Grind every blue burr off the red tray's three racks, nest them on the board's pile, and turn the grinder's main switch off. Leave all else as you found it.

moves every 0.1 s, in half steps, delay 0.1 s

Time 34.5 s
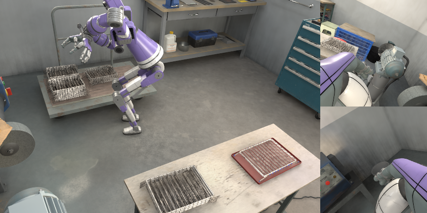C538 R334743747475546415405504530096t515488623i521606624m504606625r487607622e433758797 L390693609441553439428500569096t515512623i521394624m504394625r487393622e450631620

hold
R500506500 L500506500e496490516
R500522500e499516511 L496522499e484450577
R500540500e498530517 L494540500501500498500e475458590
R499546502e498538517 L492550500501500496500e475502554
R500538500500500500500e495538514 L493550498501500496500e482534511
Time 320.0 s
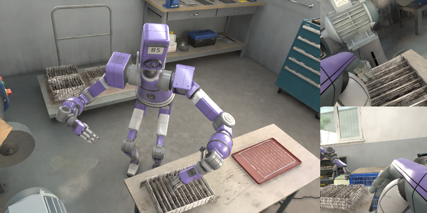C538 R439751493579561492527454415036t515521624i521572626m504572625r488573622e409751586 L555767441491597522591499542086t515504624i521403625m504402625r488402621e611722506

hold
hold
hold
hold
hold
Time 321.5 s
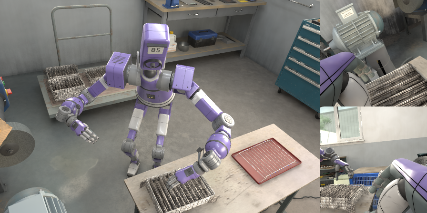C538 R439751493579561492527454415036t515521624i521572626m504572625r488573622e409751586 L548767438480597510590514542086t515504624i521403625m504402625r487402621e611725507

L450478476469490529500e505512517
L450472476467486532500e505516519
L456466475465480532500e506518521
L464462475465476532500e506520523
L474456474466470534500e507518525
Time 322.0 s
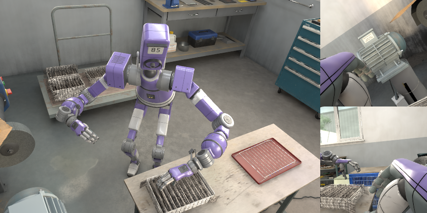C538 R439751493579561492527454415036t515521624i521572626m504572625r488573622e409751586 L534760431456588480577548543086t515504624i521403625m504402625r488402621e612728511

L487454475468466534500e505518528
L500454477469460531500
L515458479474454528500
L531464483478450525500e508518529
L546470487483448521500e507518531
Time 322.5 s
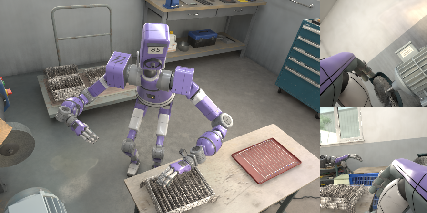C538 R439751493579561492527454415036t515521624i521572626m504572625r488573622e409751586 L532748423448563443545577545086t515504624i521403625m504402625r488402621e614732518

L559482494488446518500e505518532
L567490502492444517500e505514532
L574504511497442513500e506512529
L578512518504444507500e505510528
L580520526507446504500e505508528
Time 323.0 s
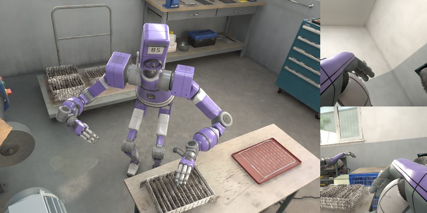C538 R439751493579561492527454415036t515521624i521572626m504572625r488573622e409751586 L548743422473550418508586550086t515504624i521403625m504402625r488402621e616736526

L577524533511448501500
L573528538513452501500
L567530542516456500500
L560530544516462498500
L551526542515466496500
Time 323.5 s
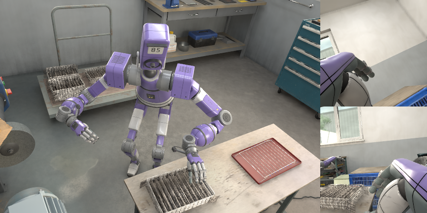C538 R439751493579561492527454415036t515521624i521572626m504572625r488573622e409751586 L568750431509559419483581557086t515504624i521403625m504402625r488402621e617737533

L542524540515472496500e503500512
L534520534514478496500e504498507
L526516526510482497500e502500506
L517508516506488498500
L506504509
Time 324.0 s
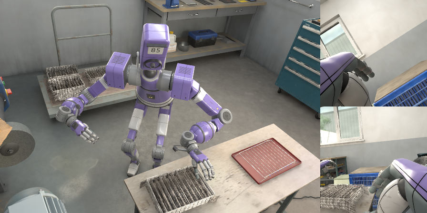C538 R439751493579561492527454415036t515521624i521572626m504572625r488573622e409751586 L580756441528567431472574561086t515504624i521403625m504402625r488402621e618737537

L503502503502498499500
hold
hold
hold
hold
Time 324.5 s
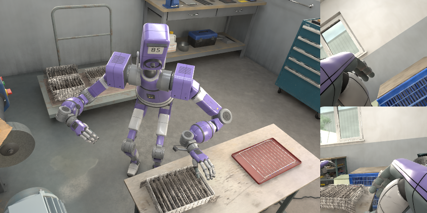C538 R439751493579561492527454415036t515521624i521572626m504572625r488573622e409751586 L581756442530568433470573561086t515504624i521403625m504402625r488402621e618737537

hold
hold
hold
B500500501
B500503506
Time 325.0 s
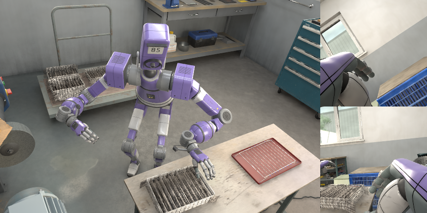C538 R439751493579561492527454415036t515521624i521572626m504572625r488573622e409751586 L581756442530568433470573561086t515504624i521403625m504402625r488402621e618737537

B499508515
B498513526
B497518536
B496522545
L500500500 B495526553
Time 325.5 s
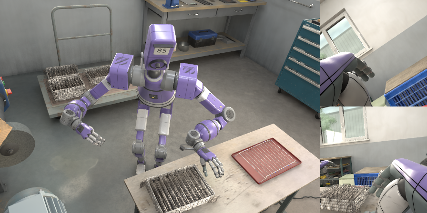C538 R450751488579561497533454417036t515521624i521572626m504572625r488573622e414751578 L595756446534568435466573559086t515504624i521403625m504402625r488402621e626737544

B495530560
B494533566
B493536572
B493537575
B493538578
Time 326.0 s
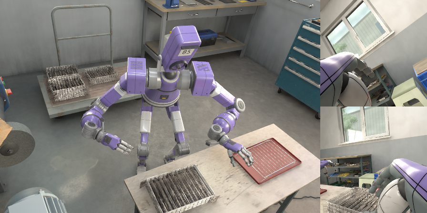C538 R490751477578561515550454426036t515521624i521572626m504572625r488573622e434751558 L640756468547568444454573551086t515504624i521403625m504402625r488402621e649737570

B492539580
B492538578
B492538578
B493536574
B494534569
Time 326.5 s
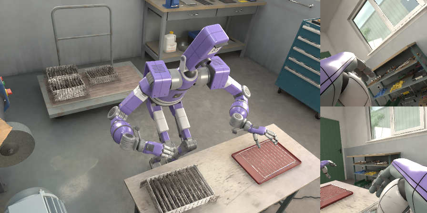C538 R542751477570561536569454444036t515521624i521572626m504572625r488573622e466751538 L688756510561568460442573536086t515504624i521403625m504402625r488402621e669737611

B494532565
B495529558
B496524550
B497520541
B497516533
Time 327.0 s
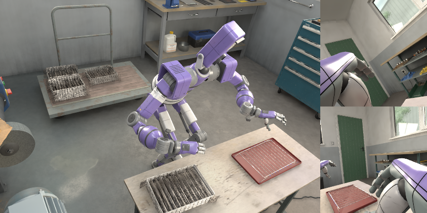C538 R582751487560562551580455460036t515521624i521572626m504572625r488573622e494751530 L717756552568568474435573522086t515504624i521403625m504402625r488402621e676737645

B498511522
B499506512
hold
hold
hold
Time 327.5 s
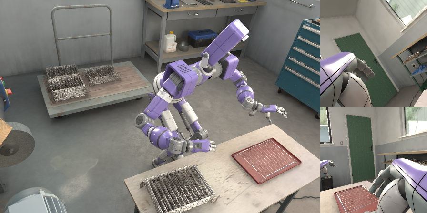C538 R594751492557561555582454466036t515521624i521572626m504572625r488573622e504751529 L724756566570568479434573517086t515504624i521403625m504402625r488402621e676737657

hold
hold
hold
hold
hold
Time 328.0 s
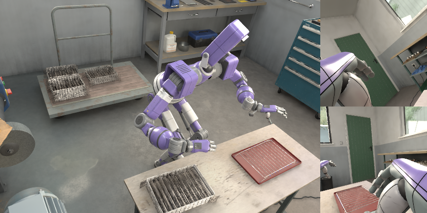C538 R594751492557561555582454466036t515521624i521572626m504572625r488573622e503751529 L724756566570568479434573517086t515504624i521403625m504402625r488402621e676737656

hold
hold
hold
hold
hold
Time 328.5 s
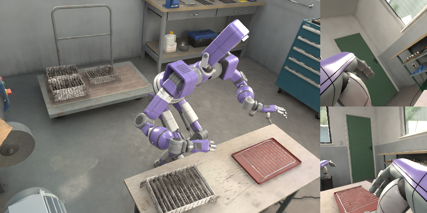C538 R594751492557561555582454466036t515521624i521572626m504572625r488573622e503751529 L724756566570568479434573517086t515504624i521403625m504402625r488402621e676737656

hold
hold
hold
hold
hold
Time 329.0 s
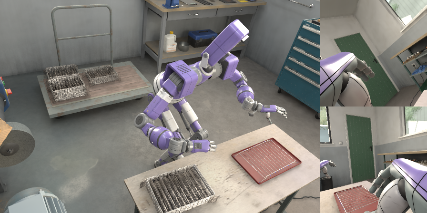C538 R594751492557561555582454466036t515521624i521572626m504572625r488573622e503751529 L724756566570568479434573517086t515504624i521403625m504402625r488402621e676737656

hold
hold
hold
hold
hold
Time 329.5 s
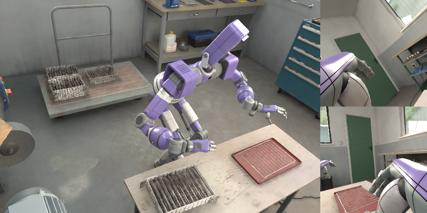C538 R594751492557561555582454466036t515521624i521572626m504572625r488573622e503751529 L724756566570568479434573517086t515504624i521403625m504402625r488402621e676737656

hold
hold
hold
hold
hold
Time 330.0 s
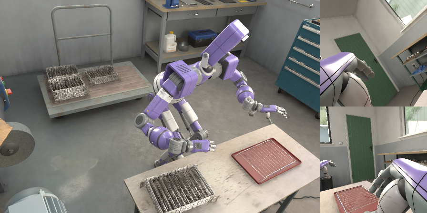C538 R594751492557561555582454466036t515521624i521572626m504572625r488573622e503751529 L724756566570568479434573517086t515504624i521403625m504402625r488402621e676737656

hold
hold
hold
hold
hold
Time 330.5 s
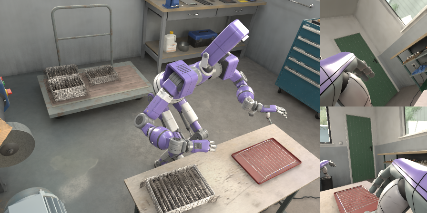C538 R594751492557561555582454466036t515521624i521572626m504572625r488573622e503751529 L724756566570568479434573517086t515504624i521403625m504402625r488402621e676737656

hold
hold
hold
hold
hold
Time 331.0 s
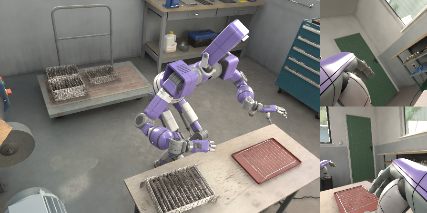C538 R594751492557561555582454466036t515521624i521572626m504572625r488573622e503751529 L724756566570568479434573517086t515504624i521403625m504402625r488402621e676737656

hold
hold
hold
hold
hold
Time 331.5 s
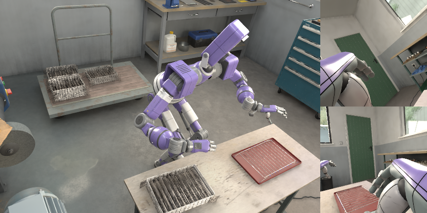C538 R594751492557561555582454466036t515521624i521572626m504572625r488573622e503751529 L724756566570568479434573517086t515504624i521403625m504402625r488402621e676737656

hold
hold
hold
hold
hold
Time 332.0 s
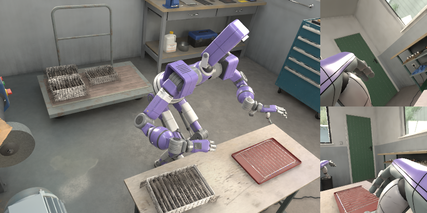C538 R594751492557561555582454466036t515521624i521572626m504572625r488573622e503751529 L724756566570568479434573517086t515504624i521403625m504402625r488402621e676737656

hold
L499502498
L496510486498494507500
L490520472496486516500
L483530453493478527500
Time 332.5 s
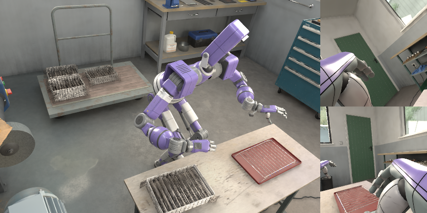C538 R594751492557561555582454466036t515521624i521572626m504572625r488573622e503751529 L724757565570569480433572516086t515504624i521403625m504402625r488402621e676739655

L479538439491472534500
L477544432490468538500
L475548430490468540500e471554371
L474548428491466542500e471536371
L475548430490466540500e468524376
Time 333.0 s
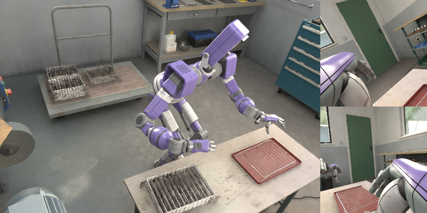C538 R594751492557561555582454466036t515521624i521572626m504572625r488573622e503751529 L718768551550586489414550492086t515504624i521403625m504402625r488402621e669757628

L477548430490466540500e465512381
L477548432490468540500e468502391
L478544435490470538500
L480542443491472534500
L483532455493478527500
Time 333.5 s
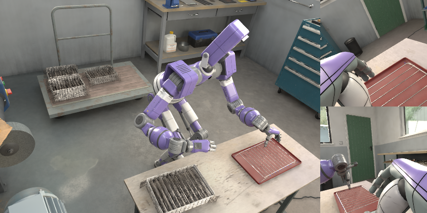C538 R594751492557561555582454466036t515521624i521572626m504572625r488573622e503751529 L711780534523597491408518465086t515504624i521403625m504402625r488402621e660759598

L487524468495484518500
L494512485496492509500
hold
hold
hold
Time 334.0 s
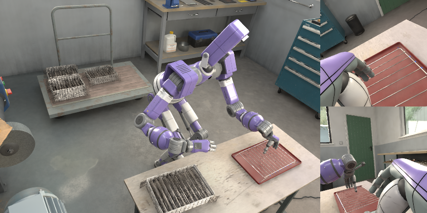C538 R594751492557561555582454466036t515521624i521572626m504572625r488573622e503751529 L707786526506599489413500450086t515504624i521403625m504402625r488402621e657757587

hold
hold
hold
hold
hold
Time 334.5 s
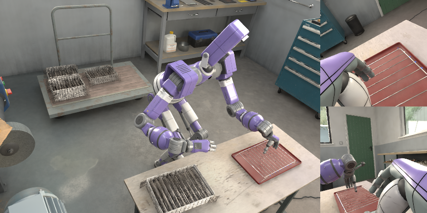C538 R594751492557561555582454466036t515521624i521572626m504572625r488573622e503751529 L708786526506599488413500451086t515504624i521403625m504402625r488402621e657757588

hold
hold
hold
hold
hold
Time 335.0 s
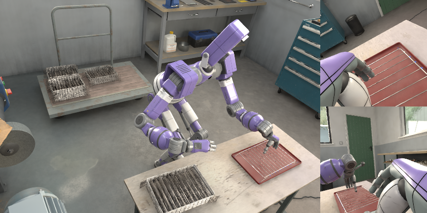C538 R594751492557561555582454466036t515521624i521572626m504572625r488573622e503751529 L708786526506599488413500451086t515504624i521403625m504402625r488402621e657757588

hold
hold
hold
hold
hold
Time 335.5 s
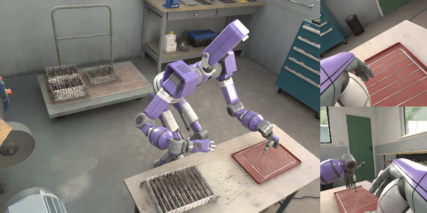C538 R594751492557561555582454466036t515521624i521572626m504572625r488573622e503751529 L708786526506599488413500451086t515504624i521403625m504402625r488402621e657757588

hold
hold
hold
hold
hold
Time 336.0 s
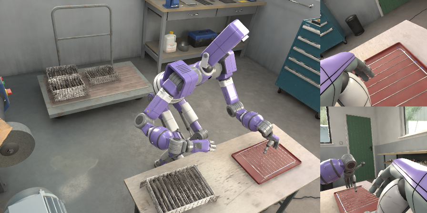C538 R594751492557561555582454466036t515521624i521572626m504572625r488573622e503751529 L708786526506599488413500451086t515504624i521403625m504402625r488402621e657757588

hold
hold
hold
hold
hold
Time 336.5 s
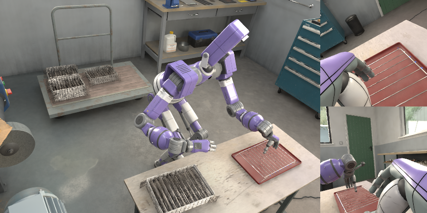C538 R594751492557561555582454466036t515521624i521572626m504572625r488573622e503751529 L708786526506599488413500451086t515504624i521403625m504402625r488402621e657757588

hold
hold
hold
hold
hold
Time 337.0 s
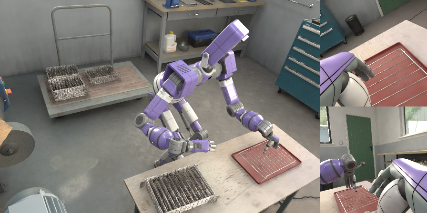C538 R594751492557561555582454466036t515521624i521572626m504572625r488573622e503751529 L708786526506599488413500451086t515504624i521403625m504402625r488402621e657757588

hold
hold
hold
hold
hold
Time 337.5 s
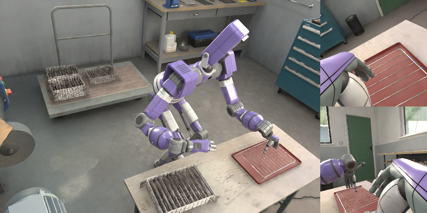C538 R594751492557561555582454466036t515521624i521572626m504572625r488573622e503751529 L708786526506599488413500451086t515504624i521403625m504402625r488402621e657757588

hold
hold
hold
hold
hold
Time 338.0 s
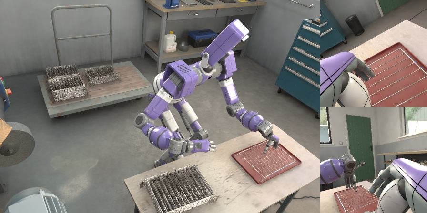C538 R594751492557561555582454466036t515521624i521572626m504572625r488573622e503751529 L708786526506599488413500451086t515504624i521403625m504402625r488402621e657757588

hold
hold
hold
hold
hold
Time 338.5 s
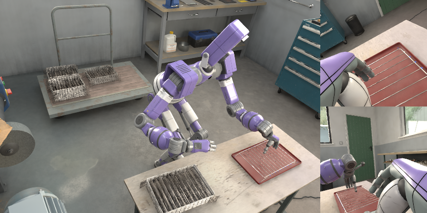C538 R594751492557561555582454466036t515521624i521572626m504572625r488573622e503751529 L708786526506599488413500451086t515504624i521403625m504402625r488402621e657757588

hold
hold
hold
hold
hold
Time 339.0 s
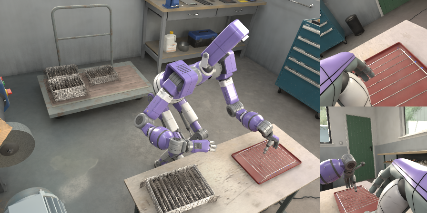C538 R594751492557561555582454466036t515521624i521572626m504572625r488573622e503751529 L708786526506599488413500451086t515504624i521403625m504402625r488402621e657757588

hold
hold
hold
hold
hold
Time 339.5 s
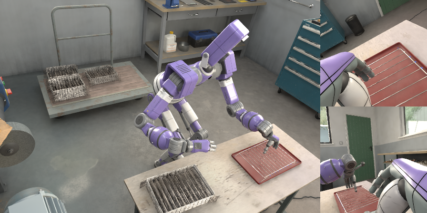C538 R594751492557561555582454466036t515521624i521572626m504572625r488573622e503751529 L708786526506599488413500451086t515504624i521403625m504402625r488402621e657757588

hold
hold
hold
hold
hold
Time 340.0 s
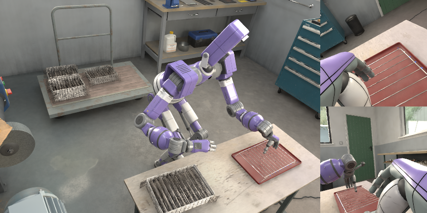C538 R594751492557561555582454466036t515521624i521572626m504572625r488573622e503751529 L708786526506599488413500451086t515504624i521403625m504402625r488402621e657757588

hold
hold
hold
hold
hold
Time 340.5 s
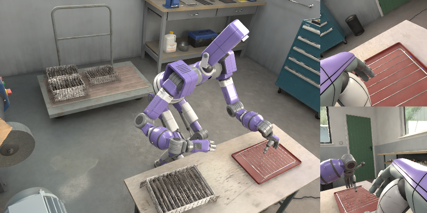C538 R594751492557561555582454466036t515521624i521572626m504572625r488573622e503751529 L708786526506599488413500451086t515504624i521403625m504402625r488402621e657757588

L500520500
L500540500
L498556501
L498556499
L498546499
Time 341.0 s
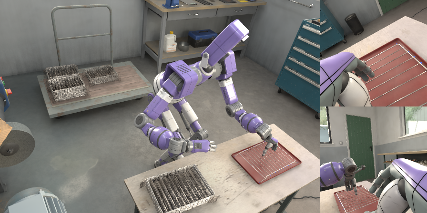C538 R594751492557561555582454466036t515521624i521572626m504572625r488573622e503751529 L707793526506599489413500451086t515504624i521403625m504402625r488402621e656758588

L500532500
L501518502
hold
hold
L500500500t500497500i500502500m500502500r500503500
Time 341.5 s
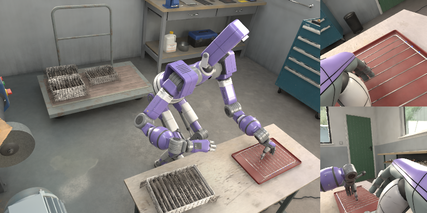C538 R594751492557561555582454466036t515521624i521572626m504572625r488573622e503751529 L707800526506599488413500451086t515504624i521403625m504403625r488402621e654759589

Lt500492500i500508500m500508500r500509500
Lt500488500i500512500m500512500r500513500
Lt500489500i500511500m500512500r500513500
Lt500501500i500497500m500512500r500499500
Lt500496500i500501500m500499499r500501500
